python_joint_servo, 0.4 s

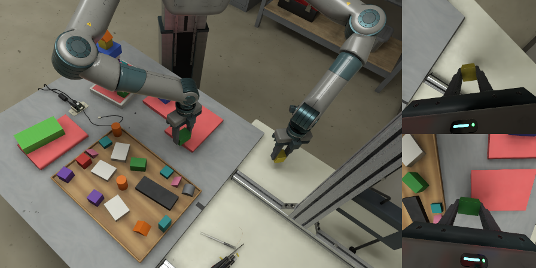R joints 80 27 -116 112 -111 66 -119, 487 -106 85, 0 0 -100, -51 86 0, 57. L joints 87 35 -124 88 -92 54 -129, 625 266 73, 0 0 -100, 5 100 0, 38. Torso joints 817. Base. Camera 1087 -263 1015, -53 21 -82, 21 97 11
right.servo_j([1.405, 0.475, -2.021, 1.954, -1.941, 1.155, -2.078])
right.gripper.move(0.057)
left.servo_j([1.516, 0.615, -2.171, 1.533, -1.604, 0.936, -2.247])
left.gripper.move(0.038)
torso.move(0.817)
base.move(0.000, 0.000, 0.000)

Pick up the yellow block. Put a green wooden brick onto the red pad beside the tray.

right.servo_j([1.357, 0.311, -2.018, 1.901, -1.968, 1.169, -2.103])
right.gripper.move(0.047)
left.servo_j([1.503, 0.615, -2.169, 1.501, -1.601, 0.929, -2.274])
left.gripper.move(0.000)
